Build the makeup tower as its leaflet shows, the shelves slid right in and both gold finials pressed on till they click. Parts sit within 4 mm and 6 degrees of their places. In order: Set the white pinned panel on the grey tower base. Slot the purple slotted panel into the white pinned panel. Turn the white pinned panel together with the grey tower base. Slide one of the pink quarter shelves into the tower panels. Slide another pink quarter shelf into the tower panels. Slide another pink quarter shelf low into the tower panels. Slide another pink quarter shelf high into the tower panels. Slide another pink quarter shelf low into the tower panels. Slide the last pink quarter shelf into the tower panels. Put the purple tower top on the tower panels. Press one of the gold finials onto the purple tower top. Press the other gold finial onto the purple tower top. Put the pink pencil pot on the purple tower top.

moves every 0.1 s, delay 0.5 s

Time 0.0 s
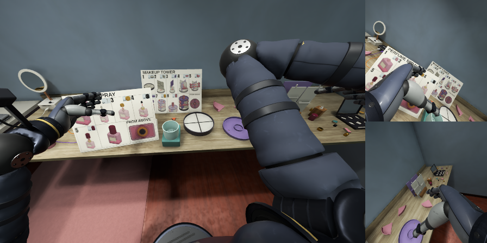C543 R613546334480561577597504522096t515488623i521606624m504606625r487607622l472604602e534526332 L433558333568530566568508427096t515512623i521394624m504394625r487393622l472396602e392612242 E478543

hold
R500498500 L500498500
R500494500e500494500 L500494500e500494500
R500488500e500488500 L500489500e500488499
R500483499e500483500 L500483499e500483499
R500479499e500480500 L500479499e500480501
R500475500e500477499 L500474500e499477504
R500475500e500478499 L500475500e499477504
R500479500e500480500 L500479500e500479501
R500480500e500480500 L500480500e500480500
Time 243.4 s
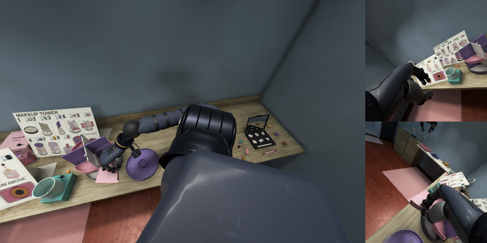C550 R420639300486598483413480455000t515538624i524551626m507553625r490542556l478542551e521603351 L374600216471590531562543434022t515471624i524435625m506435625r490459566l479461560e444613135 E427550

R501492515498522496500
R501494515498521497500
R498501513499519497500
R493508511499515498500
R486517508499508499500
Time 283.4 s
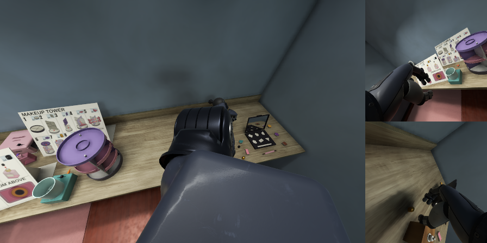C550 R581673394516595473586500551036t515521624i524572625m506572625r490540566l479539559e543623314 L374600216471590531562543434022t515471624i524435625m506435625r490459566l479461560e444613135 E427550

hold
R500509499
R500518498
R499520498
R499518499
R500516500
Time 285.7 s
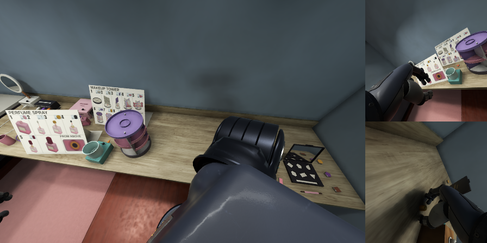C549 R649686334501595469600500503036t515521624i524572625m506572625r490540566l479539559e576624284 L382601278489590541523543412022t515471624i524435625m506435625r490459566l479461560e404614173 E455549

hold
hold
hold
hold
Rt500504500i500497500m500497500
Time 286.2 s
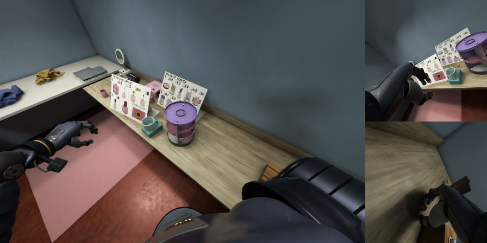C549 R677686266489595471593500463036t515521624i524572625m506572625r490540566l479539559e591624249 L410601320506590542486543411022t515471624i524435625m506435625r490459566l479461560e388614215 E479549

Rt500506500i500495500m500495500
Ri500495500m500495500
Rt500505500i500495500m500495500
Rt500504500i500495500m500495500
Rt500504500i500495500m500495500
Rt500504500i500495500m500495500
Rt500504500i500495500m500495500
Rt500505500i500495500m500495500
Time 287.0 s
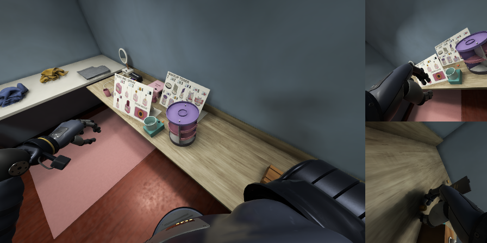C549 R678686265489595471593500463025t515527624i524567625m506567625r490540566l479539559e591624249 L410601320507590542486543411022t515471624i524435625m506435625r490459566l479461560e388614216 E479549

Rt500505500i500495500m500495500
Rt500501500i500499500m500499500
Rt501509497i499496498m500496498r500500499l500500499
Rt502517494i498493497m499493496r500500497l500500497
Rt502522491i498490496m499490495l501500497
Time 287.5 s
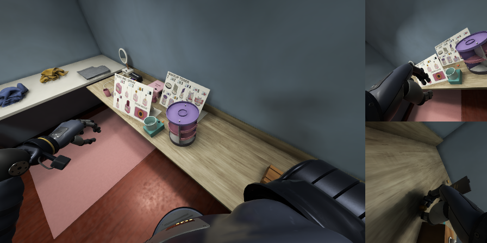C549 R678686265489595471593500463013t515532625i524560626m506560625r490540566l479539559e591624249 L410601320507590542486543411022t515471624i524435625m506435625r490459566l479461560e388614216 E479549

R500499500r500500497
R500490500i498488496m500490495r500500497l501501498
R500478500t502520493l500500498
R500471500r500500497l500500498
R499467499r500500497l500500498
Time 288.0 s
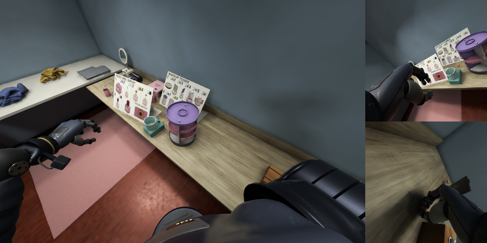C549 R678686265489595471593500463009t515535624i523559625m506558625r490540564l478539558e591624248 L410601320507590542486543411022t515471624i524435625m506435625r490459566l479461560e388614216 E479549

R500460499e505495491
R500453500t502521492r500501497l500501498e508493491
R500449502
R499449504499498499500
R496456514499492496500r499501499l500501499
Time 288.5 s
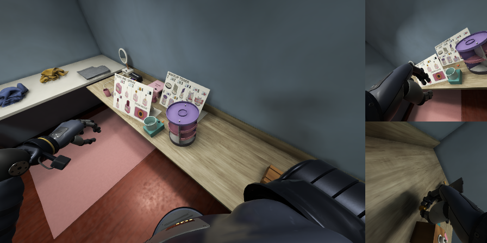C549 R678676265489595471593500463008t515535624i524558625m506558625r490540560l479540554e590624246 L410601320507590542486543411022t515471624i524435625m506435625r490459566l479461560e388614216 E479549

R493466524498486493500
R490480529498483491500
R490489532499482490500r500502499
R489494532500481490500e491503488
R489494532500480490500
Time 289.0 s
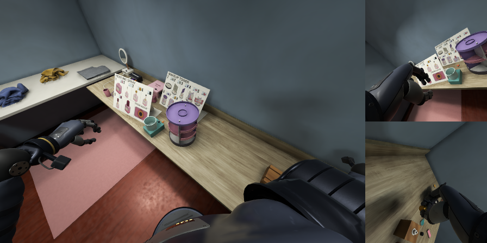C549 R677650266492595471594497465008t515535624i524558625m506558625r490541557l479541552e594621242 L410601321507590542486543411022t515471624i524435625m506435625r490459566l479461560e388614216 E479549

R487495532500480491500
R484494534501480492500
R481494535501480494500
R478493535500479495500e498497490
R475494536499479496500e501496490
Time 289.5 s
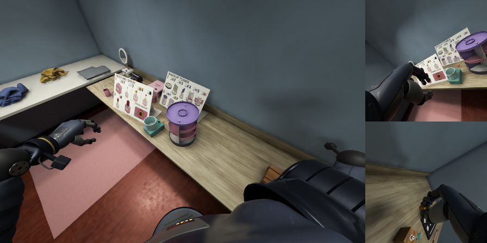C549 R673641283519593470598480498008t515535624i524558625m506558625r490543556l478542551e589622237 L410601320507590542486543411022t515471624i524435625m506435625r490459566l479461560e388614216 E479549

R473494536499479497500e503496494
R470493537498478498500e506496497
R467493538498478499500e508495499
R465493537498478499500e510495501
R464492536497478499500e511494503
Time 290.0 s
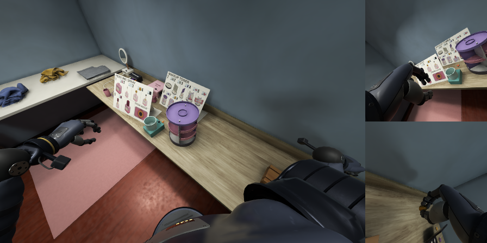C549 R662637304542589483586467539008t515535624i524558625m506558625r490543556l478542551e587622232 L410601320507590542486543411022t515471624i524435625m506435625r490459566l479461560e388614216 E479549

R462493534497479500500e513493505
R460492533498479500500
R459493531497479500500
R459493530497479500500
R458493529497479500500
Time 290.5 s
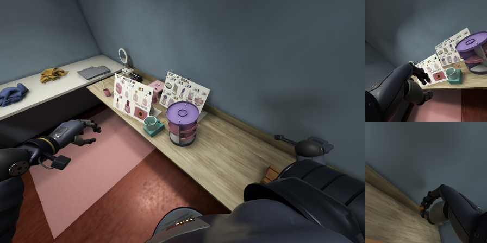C549 R644633325549587498562467572008t515535624i524558625m506558625r490543556l478542551e592619232 L410601320507590542486543411022t515471624i524435625m506435625r490459566l479461560e388614216 E479549

R457493528497479500500e517491516
R456493526497479500500e518490518
R455492525497479500500e517490521
R453492523497479501500e516490524
R452493521497479501500e515489526
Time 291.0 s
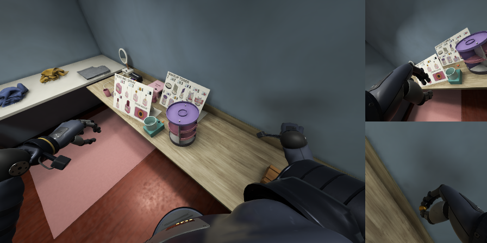C549 R623629342548587511532471590008t515535624i524558625m506558625r490543556l478542551e599616238 L410601320507590542486543411022t515471624i524435625m506435625r490459566l479461560e388614216 E479549

R452493519497479500500e514488528
R452492518496479500500
R452492516496479501500
R452492514496479501500t503521492m499491496
R452492512496478500500
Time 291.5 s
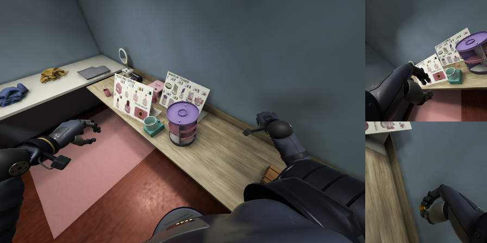C549 R598625356542588523494477597008t515535624i524558625m506558625r490543556l478542551e608610251 L410601320507590542486543411022t515471624i524435625m506435625r490459566l479461560e388614216 E479549

R453492511495478500500
R454492509495479501500
R454492507495479501500
R454492504495479500500
R455492503494479500500
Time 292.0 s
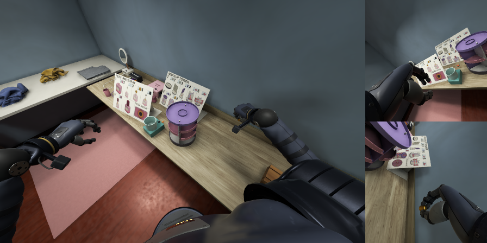C549 R568621365530590532452485587008t515535624i524558626m506558625r490543556l478542551e614602269 L410601320506590542486543411022t515471624i524435625m506435625r490459566l479461560e388614216 E479549

R456492502494479500500
R457492501495478500500
R457491500496478500500
R458491500497479500500
R460492499498479499500
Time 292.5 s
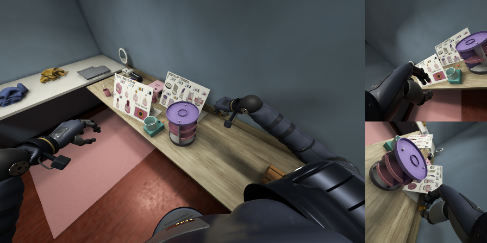C549 R545618368520593532424494565008t515535624i524558626m506558625r490543556l478542551e612594290 L410601320506590542486543411022t515471624i524435625m506435625r490459566l479461560e388614216 E479549

R461492498499478499500
R462492497499478500500
R463493496499478501500
R465495496500479501500
R467498497500480501500
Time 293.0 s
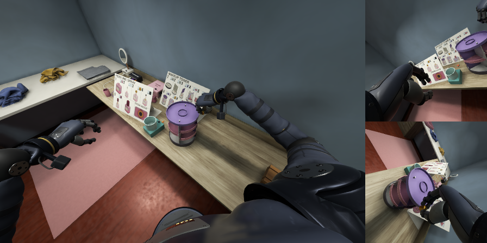C549 R521613368509595530405499530008t515535624i524558626m506558625r490543556l478542551e598596306 L410601320506590542486543411022t515471624i524435625m506435625r490459566l479461560e388614216 E479549

R474509498500484500500
R481520498500489500500
R490524499500494501500
R497521499
R501513499
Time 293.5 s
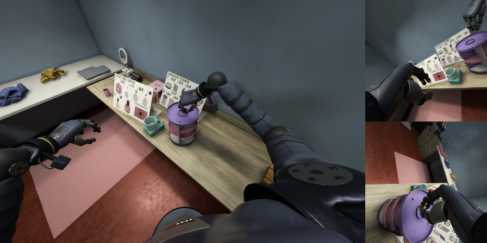C549 R499610366495595530401500485008t515535624i524558626m506558625r490543556l478542551e583597317 L410601320506590542486543411022t515471624i524435625m506435625r490459566l479461560e388614216 E479549

hold
R500500500
hold
hold
hold
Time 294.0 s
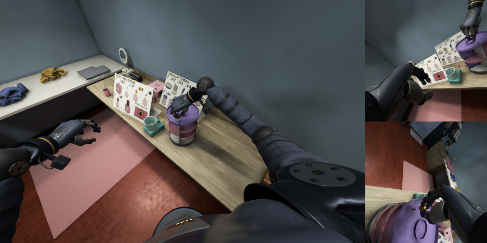C549 R493620366492595529403500475008t515535624i524558626m506558625r490543556l478542551e579601316 L410601320507590542486543411022t515471624i524435625m506435625r490459566l479461560e388614216 E479549

hold
R501502500
R501505500
R502506499
R502505499e499504497
R501504499
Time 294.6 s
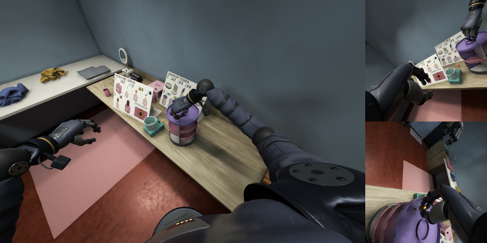C549 R493620366492595530403499475008t515535624i524558626m506558625r490543556l478542551e579601316 L410601320507590542486543411022t515471624i524435625m506435625r490459566l479461560e388614216 E479549

R500505500
R500506500
R500506500
R501506499500499499500
R501500500500500500500
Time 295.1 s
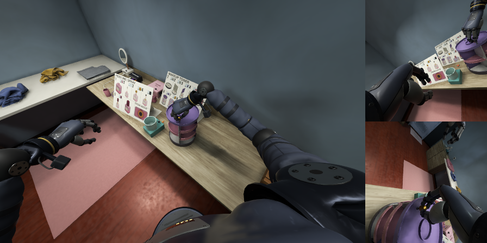C549 R494623365492595530403499475008t515535624i524558626m506558625r490543556l478542551e579602315 L410601320507590542486543411022t515471624i524435625m506435625r490459566l479461560e388614216 E479549

hold
Rt504521492i498488495m500492497
R500500500
hold
hold
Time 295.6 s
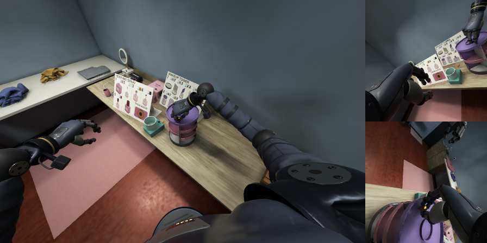C549 R494624366491595530403499475008t514535624i523558626m506558625r490543556l478542551e579603315 L410601321507590542486543411022t515471624i524435625m506435625r490459566l479461560e388614216 E479549

R500496500500499499500
R500493500
R500494500
hold
hold
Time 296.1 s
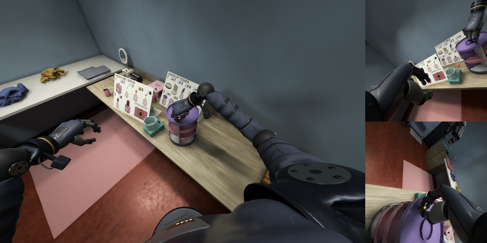C549 R494624366491595530403499475008t515535624i524558625m506558625r490543556l478542551e580603315 L410601320507590542486543411022t515471624i524435625m506435625r490459566l479461560e388614216 E479549

hold
hold
R500501500
R499504500
R499506500500500501500
R499506500
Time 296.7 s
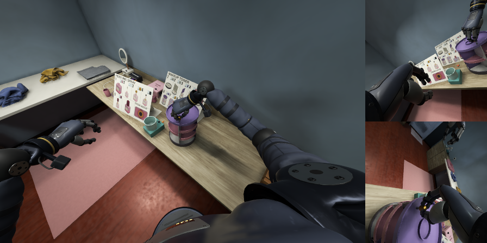C549 R494622366492595530403500474008t515535624i524558625m506558625r490543556l478542551e579602315 L410601320507590542486543411022t515471624i524435625m506435625r490459566l479461560e388614216 E479549

R500505499
R500505499
R500500500
hold
hold
hold
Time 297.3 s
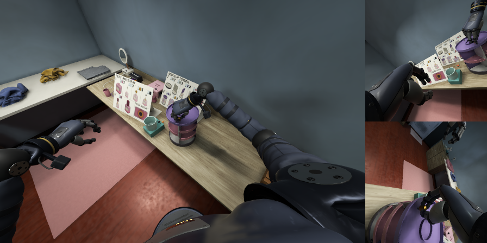C549 R494624366491595530403499474008t514535624i524558625m506558625r490543556l478542551e579603315 L410601321507590542486543411022t515471624i524435625m506435625r490459566l479461560e388614216 E479549

hold
hold
R500496500
R500492500
R500493499
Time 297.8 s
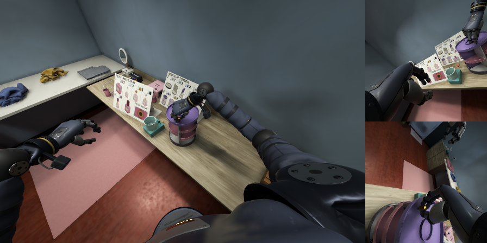C549 R494624366491595530403499474008t515535624i524558625m506558625r490543556l478542551e579603315 L410601320507590542486543411022t515471624i524435625m506435625r490459566l479461560e388614216 E479549

hold
R500500500
hold
Rt505521492i497488495m500491496
hold
hold
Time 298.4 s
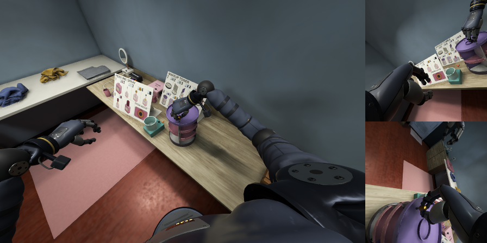C549 R494622365491595530403499474008t515535624i524558625m506558625r490543556l478542551e579602315 L410601320507590542486543411022t515471624i524435625m506435625r490459566l479461560e388614216 E479549

R500501500
R501503499
R501505499
R501506499
R500506499
R500505500
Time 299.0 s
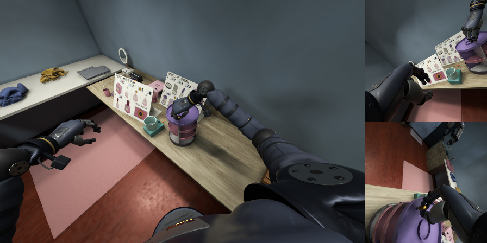C549 R494622366491595530403499474008t516535624i523558625m507557625r490543556l478542551e579602315 L410601320507590542486543411022t515471624i524435625m506435625r490459566l479461560e388614216 E479549

R500504500t502521492
hold
hold
hold
R500500500
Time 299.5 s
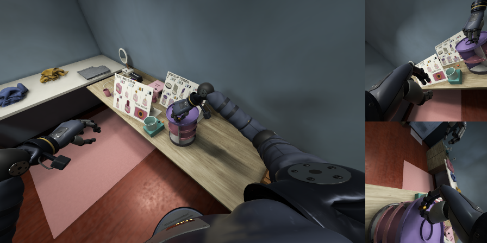C549 R494625365491595530403499474008t517535624i523558625m507557625r490543556l478542551e580603314 L410601320507590542486543411022t515471624i524435625m506435625r490459566l479461560e388614216 E479549

R500502500
R500505500
R500506500
R500506499t501521492
R500508499
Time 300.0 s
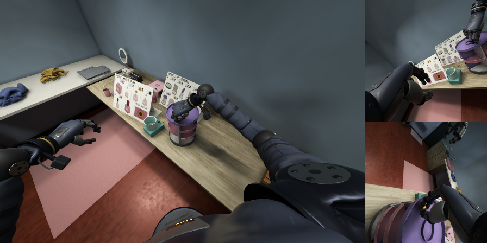C549 R494625365491595530403499474008t516535624i523558625m507557625r490543556l478542551e580603314 L410601320507590542486543411022t515471624i524435625m506435625r490459566l479461560e388614216 E479549

R500509500
hold
R501508500
hold
hold
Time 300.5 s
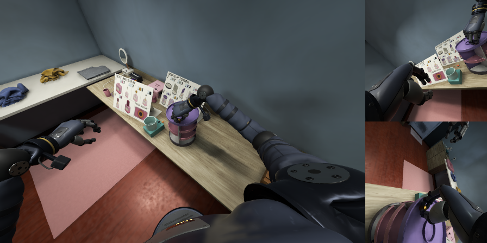C549 R494627366491595531403499474008t515534624i523558625m507557625r490543556l478542551e580604314 L410601321507590542486543411022t515471624i524435625m506435625r490459566l479461560e388614216 E479549

Rt504521492i499489496 E492502
E468506
E436512
E409517
E399519
E411517
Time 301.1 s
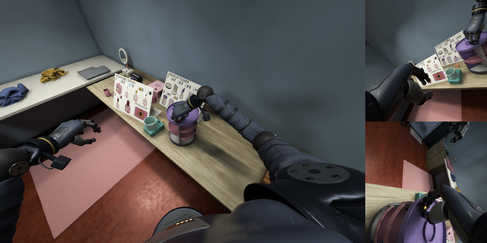C549 R494627366490595531403499474008t514534624i523558625m507557625r490543556l478542551e580604314 L410601321507590542486543411022t515471624i524435625m506435625r490459566l479461560e388614216 E479549

E441512
hold
hold
R501508500
hold
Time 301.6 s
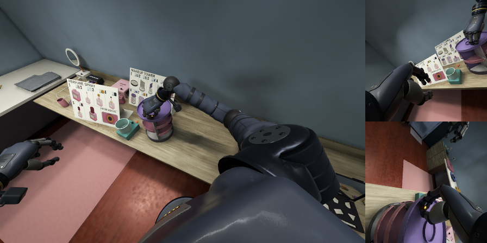C553 R443626355480595525420499440008t515535624i524557625m507558625r490543556l478542551e542603339 L383599281490590542521543412022t515471624i524435625m506435625r490459566l479461560e402612176 E457553

hold
hold
R500504500500500500500t504517494i498491497m499493497
R500500500t501507498i499497499m500497499
Rt500499500i500501500m500501500
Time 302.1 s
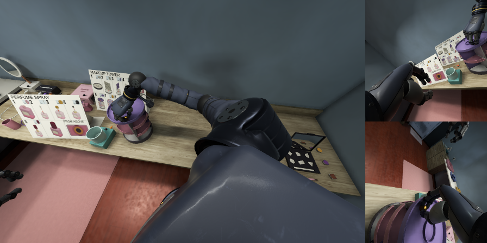C555 R425625346476595522430499428008t515535624i524557625m507558625r490543556l478542551e526602345 L377599264484590540534543416022t515471624i524435625m506435625r490459566l479461560e412612163 E448555

Rt499498500i500502500m500502500
Rt499497500i500503500m500503500
Rt500496500i500504500m500504500
R500500500t500489500i501512500m500512500r500500503l500499503
R500498500i500515500r500499504
R500489499i500514500r500498507l501497504
R500479499i499511500r500499504l501499505
R500471499i499505500r500500503
